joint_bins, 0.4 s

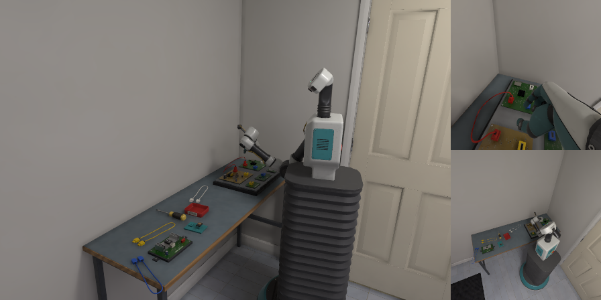R joints 23 4 104 -46 -107 97, 463 -388 201, 42 -22 -88, -35 -93 6, 15, tips 15 26 124, 15 68 125, 6 43 74, -10 40 66, -22 39 59. Torso joints 375. Base. Camera 13 1653 888, 27 -91 -31, -96 -28 1

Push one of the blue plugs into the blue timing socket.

128 127 128 126 128 127 39 128 128 128 128 128 128 128 128 128 128 128 128 128 128 128 128 129 134 129
